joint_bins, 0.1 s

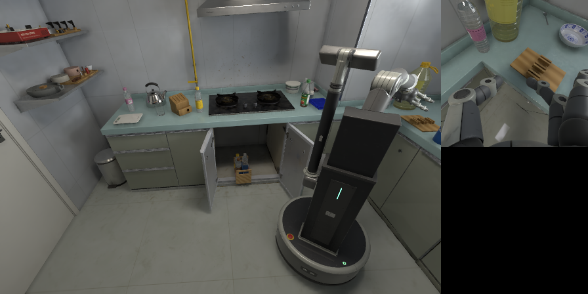R joints 15 12 -4 97 -10 26 87, 728 -241 975, 70 -28 -66, -35 -94 3, 48, tips 0 -37 175, 30 122 159, 0 34 178, -30 124 157. Torso joints 490. Base. Camera -1037 100 1605, 66 47 -59, 54 -84 -6

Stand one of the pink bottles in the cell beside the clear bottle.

128 128 128 128 128 128 128 80 128 128 128 128 128 128 128 128 128 128 128 128 135 128 128 128
